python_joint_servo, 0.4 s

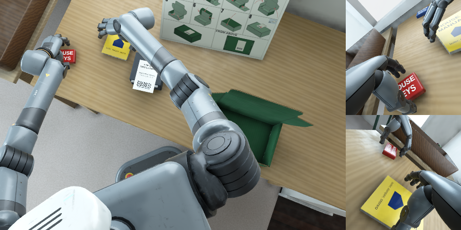R joints 36 11 -22 45 54 -46 -48, 654 -120 784, 1 4 -100, 65 76 4, 96, tips 17 -24 116, 30 117 117, 6 119 118, -19 118 114. L joints 39 16 -51 50 32 -33 19, 675 97 792, -1 0 -100, -92 38 1, 75, tips 16 -1 124, 28 -93 125, 6 -92 125, -17 -93 121. Torso joints 779. Base. Camera 125 -130 1888, 15 -6 -99, -39 -92 0
right.servo_j([0.630, 0.190, -0.378, 0.793, 0.937, -0.798, -0.831])
right.gripper.move(0.096)
right.move_thumb(0.017, -0.024, 0.116)
right.move_index(0.030, 0.117, 0.117)
right.move_middle(0.006, 0.119, 0.118)
right.move_ring(-0.019, 0.118, 0.114)
left.servo_j([0.677, 0.287, -0.885, 0.868, 0.555, -0.577, 0.331])
left.gripper.move(0.075)
left.move_thumb(0.016, -0.001, 0.124)
left.move_index(0.028, -0.093, 0.125)
left.move_middle(0.006, -0.092, 0.125)
left.move_ring(-0.017, -0.093, 0.121)
torso.move(0.779)
base.move(0.000, 0.000, 0.000)

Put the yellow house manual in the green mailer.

right.servo_j([0.639, 0.184, -0.377, 0.764, 0.949, -0.784, -0.850])
right.move_thumb(0.017, -0.025, 0.116)
right.move_index(0.031, 0.118, 0.117)
right.move_middle(0.006, 0.119, 0.117)
left.servo_j([0.686, 0.274, -0.889, 0.836, 0.566, -0.564, 0.321])
left.gripper.move(0.076)
left.move_thumb(0.017, -0.001, 0.124)
